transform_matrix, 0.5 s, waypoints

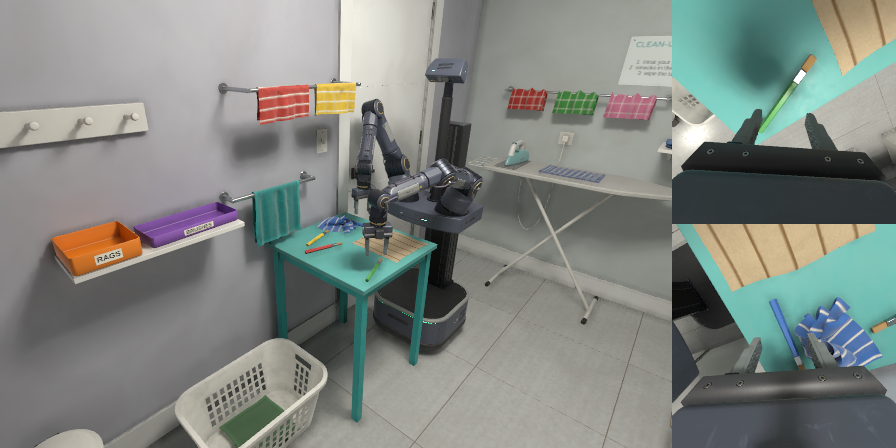R 363 -190 91, 0 0 -100, 96 -28 0, 65. L 671 133 89, 0 0 -100, -76 65 0, 62. Base. Camera 1764 925 796, -67 -62 -40, -68 73 1
right matrix: 0.280 0.960 -0.002 0.363 0.960 -0.280 -0.003 -0.190 -0.003 -0.001 -1.000 0.091; gripper: 0.065
left matrix: -0.650 -0.760 -0.004 0.671 -0.760 0.650 0.001 0.133 0.002 0.003 -1.000 0.089; gripper: 0.062
base: 0.000 0.000 0.000

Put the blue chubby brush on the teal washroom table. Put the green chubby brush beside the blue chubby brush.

right matrix: 0.075 0.997 -0.004 0.363 0.997 -0.075 -0.003 -0.189 -0.003 -0.004 -1.000 0.071; gripper: 0.056
left matrix: -0.881 -0.473 -0.004 0.679 -0.473 0.881 0.000 0.132 0.003 0.002 -1.000 0.067; gripper: 0.056
